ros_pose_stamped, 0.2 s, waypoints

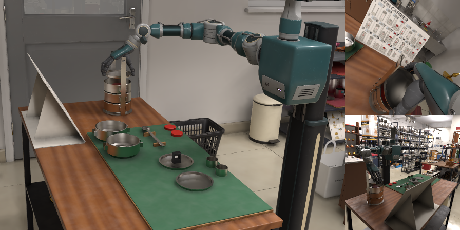R 480 -615 179, 3 4 -100, 99 -13 3, 96, tips 15 -18 119, 21 113 120, 4 114 120, -12 111 119, -28 108 99. Base. Camera 1129 1317 737, -41 -85 -34, -91 41 5
pose: {position: {x: 0.4803, y: -0.6145, z: 0.1788}, orientation: {x: -0.753, y: -0.658, z: -0.025, w: 0.003}}
gripper: {position: 0.0960}
thumb: {thumb_x: 0.0148, thumb_y: -0.0185, thumb_z: 0.1193}
index: {index_x: 0.0208, index_y: 0.1132, index_z: 0.1195}
middle: {middle_x: 0.0039, middle_y: 0.1143, middle_z: 0.1201}
ring: {ring_x: -0.0122, ring_y: 0.1114, ring_z: 0.1192}
little: {little_x: -0.0284, little_y: 0.1084, little_z: 0.0989}
base: {forward: 0.0000, left: 0.0000, turn_left: 0.000}

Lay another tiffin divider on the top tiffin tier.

pose: {position: {x: 0.4804, y: -0.6140, z: 0.1670}, orientation: {x: -0.752, y: -0.659, z: -0.026, w: 0.003}}
thumb: {thumb_x: 0.0141, thumb_y: -0.0038, thumb_z: 0.1232}
index: {index_x: 0.0198, index_y: 0.1040, index_z: 0.1226}
middle: {middle_x: 0.0051, middle_y: 0.1098, middle_z: 0.1211}
ring: {ring_x: -0.0113, ring_y: 0.1075, ring_z: 0.1203}
little: {little_x: -0.0284, little_y: 0.1093, little_z: 0.0987}
base: {forward: 0.0000, left: -0.0001, turn_left: 0.000}
